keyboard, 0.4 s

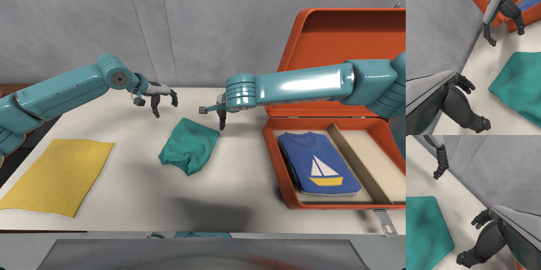R 69 388 356, 0 100 0, 0 0 100, 72, tips 15 4 124, 22 90 125, 4 91 125. L -149 387 406, 0 100 0, -67 0 -74, 73, tips 15 -3 125, 21 -91 125, 4 -91 125. Base. Head 0 54. Camera 490, 0 81 58, 100 0 0

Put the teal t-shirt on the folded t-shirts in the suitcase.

R> a4 f3 s1 e1 x4 thumb 0 2 0 index 0 -3 0 middle 0 -1 0 L> d11 f3 k1 x3 thumb 0 -3 1 index 0 1 1 middle 0 1 0
